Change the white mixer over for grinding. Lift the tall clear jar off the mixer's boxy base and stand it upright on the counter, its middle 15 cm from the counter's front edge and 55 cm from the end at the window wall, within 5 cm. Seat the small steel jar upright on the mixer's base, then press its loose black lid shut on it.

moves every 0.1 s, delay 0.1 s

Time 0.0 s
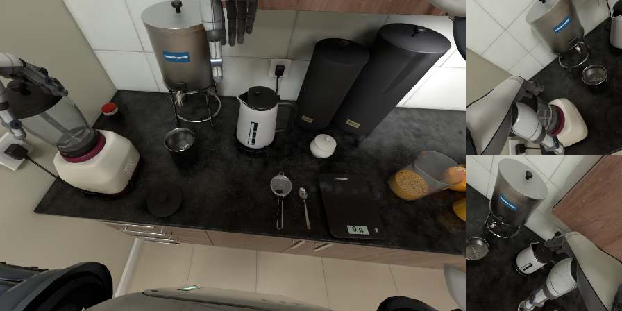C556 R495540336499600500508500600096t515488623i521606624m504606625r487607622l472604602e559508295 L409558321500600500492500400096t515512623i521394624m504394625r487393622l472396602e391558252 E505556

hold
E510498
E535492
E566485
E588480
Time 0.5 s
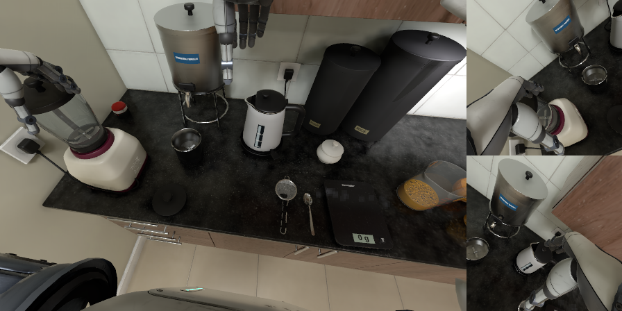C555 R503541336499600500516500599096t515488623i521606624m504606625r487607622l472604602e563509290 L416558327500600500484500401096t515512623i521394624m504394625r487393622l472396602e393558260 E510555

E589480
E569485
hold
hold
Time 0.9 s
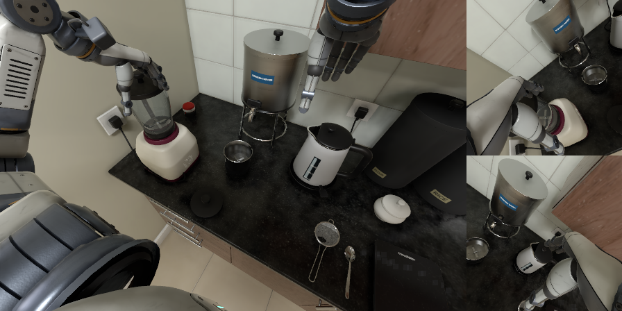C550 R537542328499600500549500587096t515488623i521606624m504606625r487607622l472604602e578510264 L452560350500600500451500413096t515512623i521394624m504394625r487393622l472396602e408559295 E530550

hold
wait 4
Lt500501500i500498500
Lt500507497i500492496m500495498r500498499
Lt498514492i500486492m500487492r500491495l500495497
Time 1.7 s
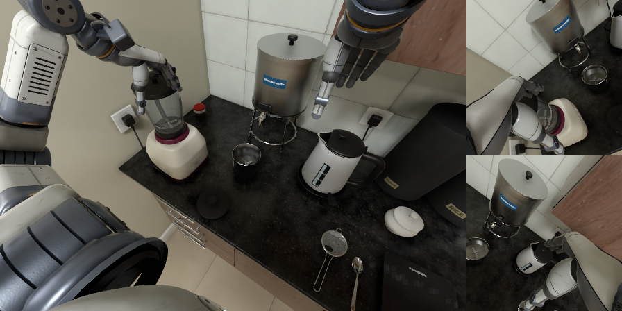C550 R541542326499600500552500585096t515488623i521606624m504606625r487607622l472604602e579510261 L457560352500600500448500414096t515512623i521394624m504394625r487393622l472396602e410560298 E532550

Lt500519488i500481487m500484489r500488492l499491494
Lt500517488i500481486m500485489r500480486l498484486
Lt501511490i500489490r500486489l498484485
Li500494494m500492494r500491492
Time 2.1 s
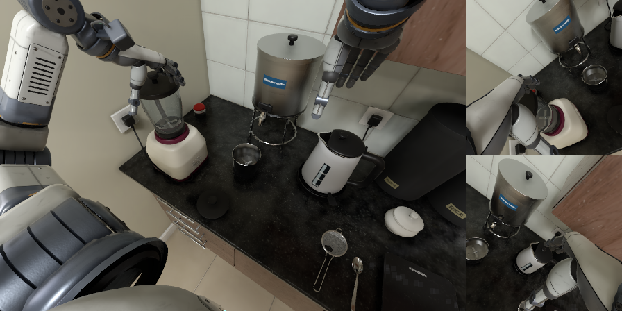C550 R541542326499600500552500585096t515488623i521606624m504606625r487607622l472604602e579510261 L457560352500600500448500414096t515531612i521376613m504377615r487379613l471387596e410560298 E532550

Li500498497r500496496
Lm500497497l499497497
L497499504500499499500
L490498511500499498500
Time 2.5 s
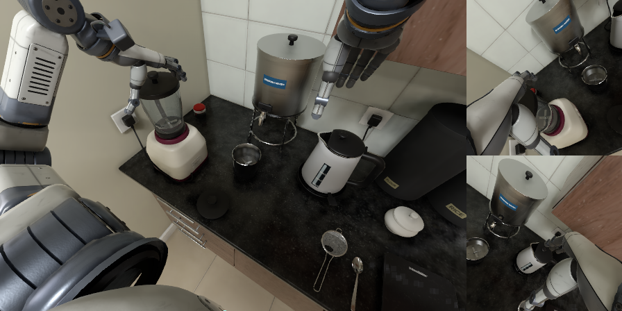C550 R541542326499600500552500585096t515488623i521606624m504606625r487607622l472604602e579510261 L456560352500600500448500414096t515536606i521370607m504370609r487369604l470376585e410560298 E532550

L485494516500496493500
L481488517500492486500
L478487515501489481500
L475489513501487477500
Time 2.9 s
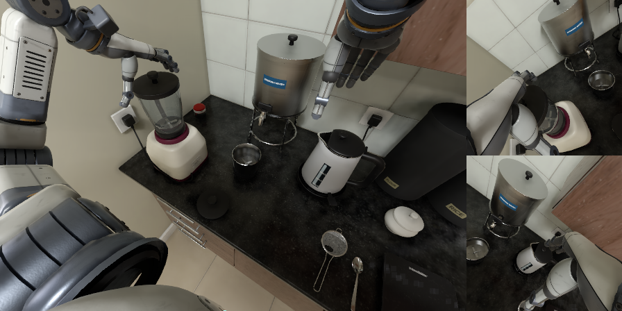C550 R541542326499600500552500585096t515488623i521606624m504606625r487607622l472604602e579510261 L451557358512599501454506411096t515536606i521370607m504370608r487369604l469376585e410561298 E532550

L474495510501487476500
L473501507501487477500
L474507504500486477500
L476511501500487477500
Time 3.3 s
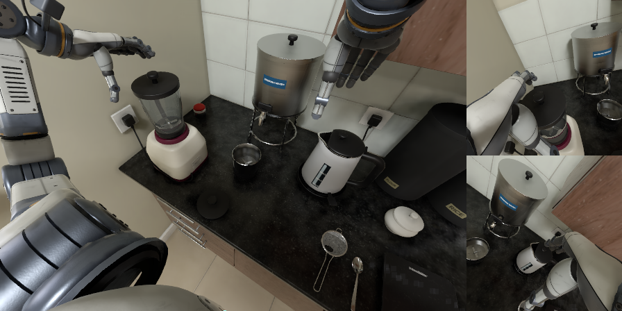C550 R541542326499600500552500585096t515488623i521606624m504606625r487607622l472604602e579510261 L441554362545589508477521405096t515536606i521370607m504370608r487369604l469376585e414571297 E532550

L478515500500487477500
L481518499500487477500
L483520498500487477500
L485523497500486477500
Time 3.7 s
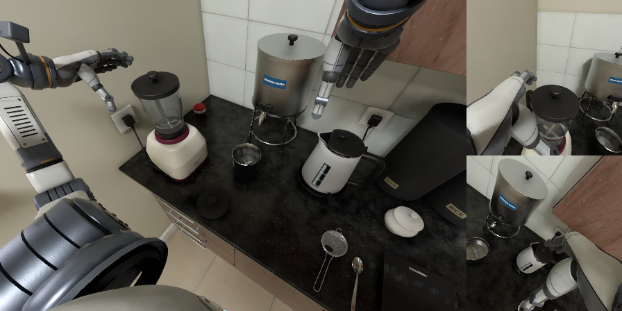C550 R541542326499600500552500585096t515488623i521606624m504606625r487607622l472604602e579510261 L432559363571567521505525403096t515536606i521370607m504370608r487369604l469376585e421585293 E532550

L488524497501486477500
L491526496501487477500
L495528497500487477500
L499530499500487477500
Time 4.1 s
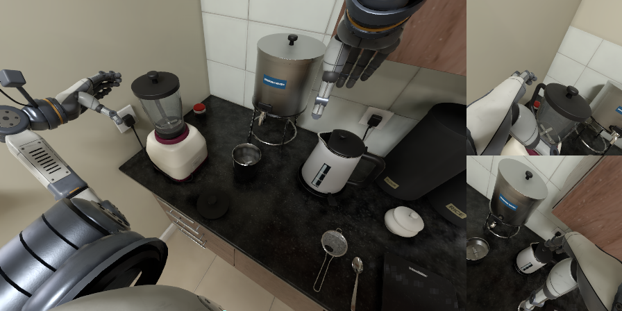C550 R541542326499600500552500585096t515488623i521606624m504606625r487607622l472604602e579510261 L426570362585534540536518408096t515536606i521370607m504370608r487369604l469376585e438601285 E532550

L504529501501488478500
L508525503500490481500
L513519506500492485500
L516512509500494490500
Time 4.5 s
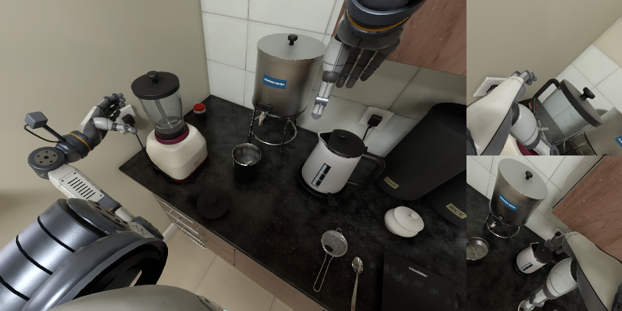C550 R541542326499600500552500585096t515488623i521606624m504606625r487607622l472604602e579510261 L428580364583506555555504416096t515536606i521370607m504370608r487369604l469376585e455607282 E532550

L513505509500497495500
L507501505
hold
hold
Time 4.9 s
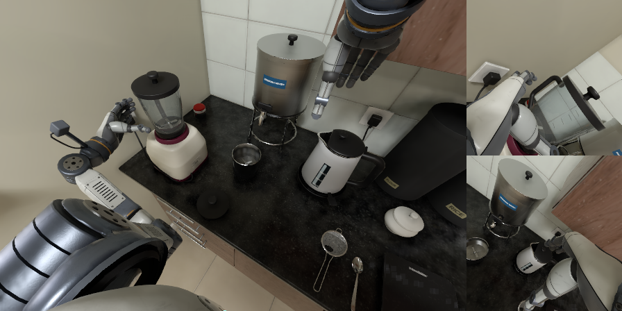C550 R541542326499600500552500585096t515488623i521606624m504606625r487607622l472604602e579510261 L433582367581500558558500419096t515536606i521370607m504370608r487369604l469376585e459608282 E532550

L505497505r500502502l500500501
L511495511500499500500t500496503i500502502m500502501
L516497515t500499501i500500501m501500500
L519499515t500495504i500503502m500502501
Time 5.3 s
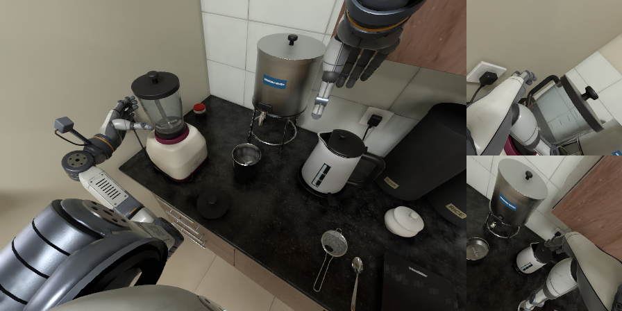C550 R541542326499600500552500585096t515488623i521606624m504606625r487607622l472604602e579510261 L436581370581500559559500419096t515535608i521371608m504371609r487371606l470377585e462608284 E532550

L518500513500499500500t500501499i500501500m500499500
L514500511t500496503i500504502m500502501
L511500509t500492505i500505503m500503501
L509501506t500490507i500506504m500504502
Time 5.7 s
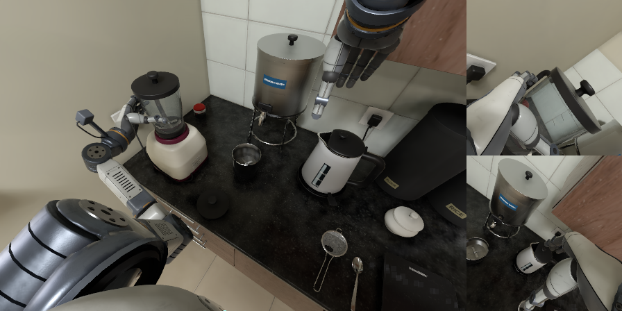C550 R541542326499600500552500585096t515488623i521606624m504606625r487607622l472604602e579510261 L443581376580500560560500420096t515532610i521374609m504371609r487371606l469377585e466607285 E532550

L506500503t500504497i500497499m500500501
hold
Lt500509494
Lt500503498i500499499
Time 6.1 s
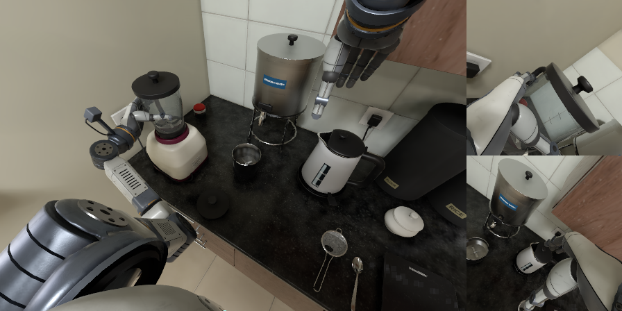C550 R541542326499600500552500585096t515488623i521606624m504606625r487607622l472604602e579510261 L445581377580500560560500420096t515532610i521374610m504373610r487371606l469377585e467607286 E532550

Lt500498503i500506505m500505504r500505504l501502503
Lt500495504
Lt500495504i500506504m500505504r500505504l501503503
Lt500496503i500506504m500504504r500504504l501504504
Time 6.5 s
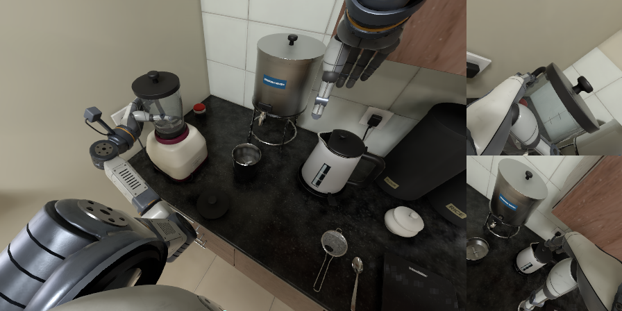C550 R541542326499600500552500585096t515488623i521606624m504606625r487607622l472604602e579510261 L445581377580500560560500420096t515532611i521377613m504376613r487375609l470378587e468607286 E532550

Li500505504m500504504r500504504l501504504
Lt500498501i500504503m500505504r500505504l501502502
Lt500498501i500499499m500506503r500506504l501503503
Lt500497502m500506504r500506504l500503503
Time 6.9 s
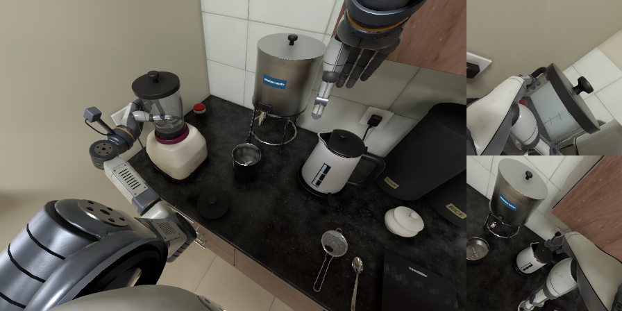C550 R541542326499600500552500585096t515488623i521606624m504606625r487607622l472604602e579510261 L445581377580500560560500420096t515527614i521382617m504382619r488381615l471383592e468607286 E532550

Lt500496503m500505503r500506504l500504503
Lt500496503m500500499r500506503l500504504
L500500500t500496502m500499499r500506503l500504504
Lt500496502m500499499r500503501l500505504
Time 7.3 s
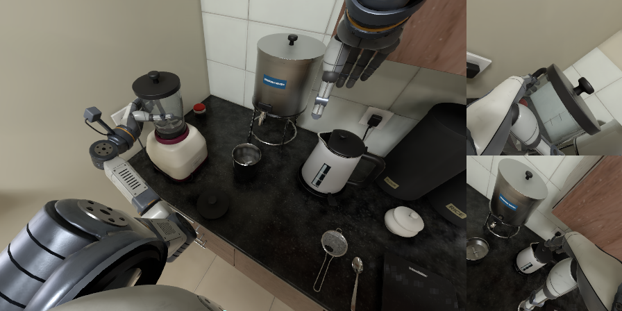C550 R541542326499600500552500585096t515488623i521606624m504606625r487607622l472604602e579510261 L445581377580500560560500420096t515524617i521380615m504385621r488388619l472387596e468607286 E532550

Lt500496502r500501500
Lt500497502l500508505
Lt500497502l500503502
Lt500496502
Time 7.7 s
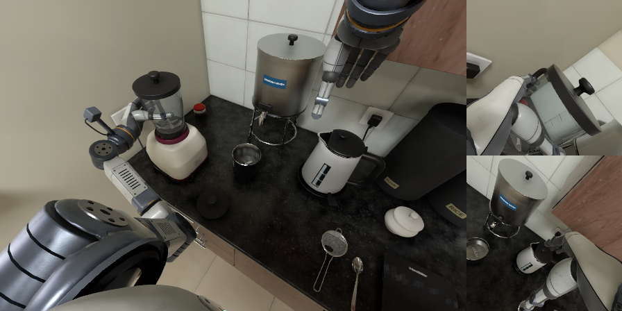C550 R541542326499600500552500585096t515488623i521606624m504606625r487607622l472604602e579510261 L444581377580500560560500420096t515519619i521380615m504384620r488389619l472394601e467607286 E532550

Lt500494502i500502501m500502501r500499499l500494496
Lt500493502i500503502
Li500503502m500503501l500497498
Lt500494501i500503501
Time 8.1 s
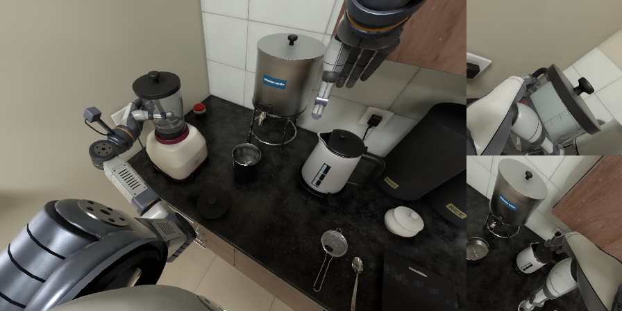C550 R541542326499600500552500585096t515488623i521606624m504606625r487607622l472604602e579510261 L445581377580500559559500420096t515515621i521382617m504385621r487388618l472391599e467607286 E532550

Lt500494502i500502501m500503501
Lt500493502i500502501
Lt500492503i500502501m500504501
L500499501t500490503i500503501
L500494501t500489503r500501501
L500488501t500488502i500503501m500505501r500502501
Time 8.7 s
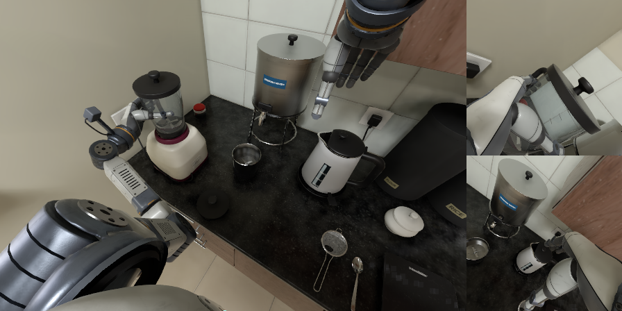C550 R541542326499600500552500585096t515488623i521606624m504606625r487607622l472604602e579510261 L445580377580500560560500420096t515514622i521384617m504386621r487387618l472391599e467607286 E532550

L501479500t502488503i500504502
L503474498501501500500t504487503i500505502m501507501r501504501
L512473494501505500500t505486504
L523476490500508500500t504484504i500506503m501507502
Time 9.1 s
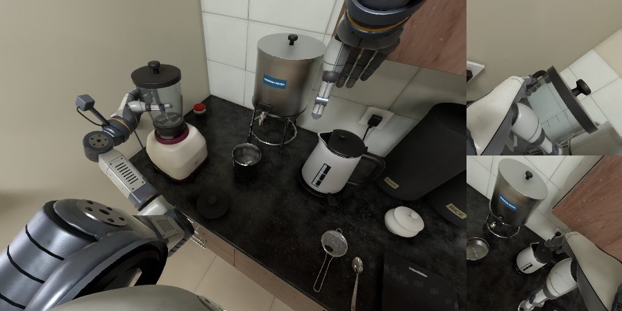C550 R541542326499600500552500585096t515488623i521606624m504606625r487607622l472604602e579510261 L446572376581500558558500419096t513513621i520385617m503386620r487388618l472391599e466606288 E532550

L535486484500512500500
L543498478501515500500t502482504i500507503r500502501e514504489
L544507475501516499500t502481504i501508503m502508502l500501500
L544512473500518499500t502479504r500503501
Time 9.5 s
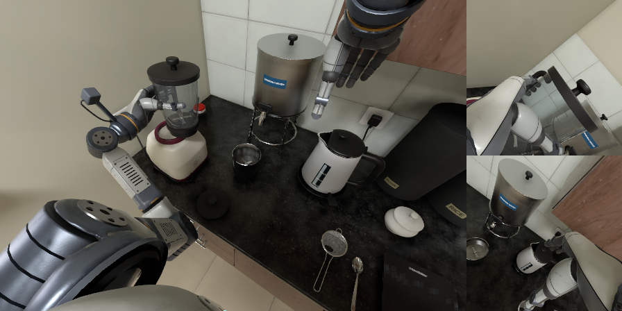C550 R541542326499600500552500585096t515488623i521606624m504606625r487607622l472604602e579510261 L462568368591500542542500409096t514513622i520385618m503386621r487388618l472391599e468607286 E532550

L542516473500519500500e504507475
L540518472501519500500t503477504i500509503m501509502r500504501l499500500e491508469
L538520471501519500500t503476504i500510503e481508465
L537522470500519500500t503474504m501510502e476506466
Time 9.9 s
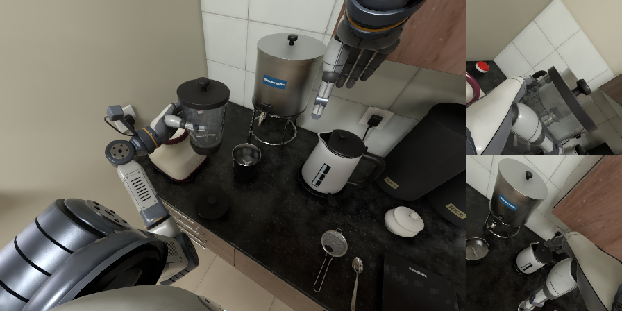C550 R541542326499600500552500585096t515488623i521606624m504606625r487607622l472604602e579510261 L481576355599500515515500401096t514513622i520385618m503386621r487388619l472392599e470610275 E532550

L535522471500518500500e475502469
L535524470500517500500t503472504i500511504e475500472
L534525469501515500500e476498474
L533526468501514500500t503470503i500512504m502511502r501504502e476496476
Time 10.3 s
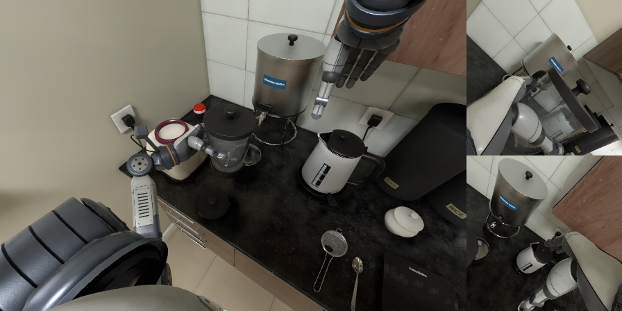C550 R541542326499600500552500585096t515488623i521606624m504606625r487607622l472604602e579510261 L498587341599500488488500401096t514512622i520385618m503386621r487388618l472392599e460611261 E532550

L531528468500511500500t502469503i500513504m502512502r501505502e478494477
L528530469500507500500t502468503i501514505e481493477
L524532471500504500500r500506502e486493478
L517531478e490494483
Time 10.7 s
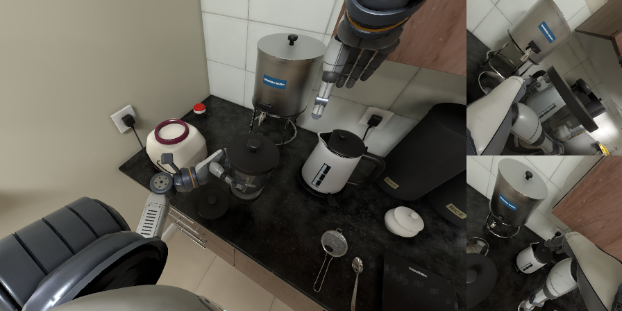C550 R541542326499600500552500585096t515488623i521606624m504606625r487607622l472604602e579510261 L511600327597500474474500403096t514512622i520385618m503386621r487388619l472392599e451609250 E532550

L510530487e492497492
L504527496e493499501
L501522500e493499505
L500517500e493499506
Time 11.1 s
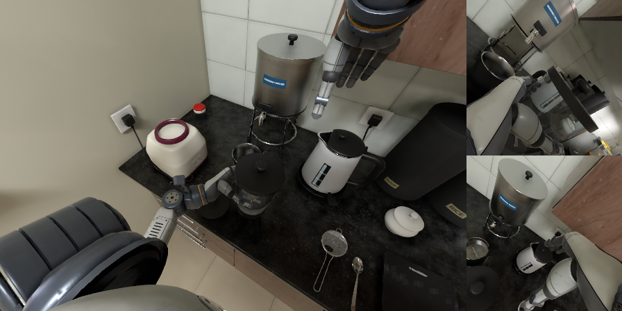C550 R541542326499600500552500585096t515488623i521606624m504606625r487607622l472604602e579510261 L515613323596500474474500404096t514512622i520385618m503386621r487389619l472392599e447607246 E532550

L500509500e495499504
hold
hold
hold
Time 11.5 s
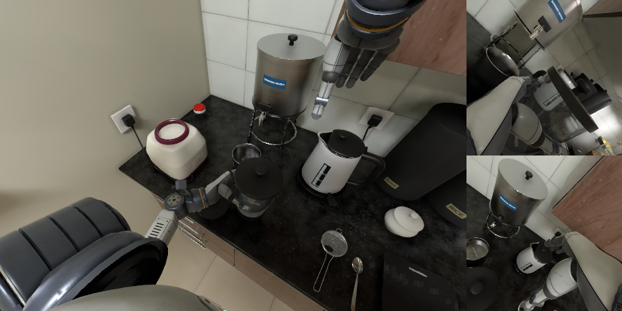C550 R541542326499600500552500585096t515488623i521606624m504606625r487607622l472604602e579510261 L515617323596500474474500404096t514512622i520385618m503386621r487389619l472392599e445607248 E532550

L498504500501500498500
L496507501502500497500e501501503
L496508501502500496500e499501505
L496507501502500496500e499501505
